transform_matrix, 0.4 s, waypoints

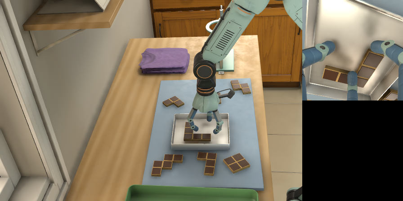R 418 53 906, 1 0 -100, 5 100 0, 62, tips 0 -39 147, 34 20 147, -34 19 147. Base. Camera 201 1163 1868, 28 -76 -59, -96 -27 -12
matrix: -0.999 0.048 0.009 0.418 0.048 0.999 0.000 0.053 -0.009 0.000 -1.000 0.906; gripper: 0.062; thumb: 0.000 -0.039 0.147; index: 0.034 0.020 0.147; middle: -0.034 0.019 0.147
base: 0.000 0.000 0.000

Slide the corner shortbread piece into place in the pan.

matrix: -0.999 0.037 0.006 0.424 0.037 0.999 -0.002 0.062 -0.006 -0.001 -1.000 0.894; middle: -0.033 0.019 0.147
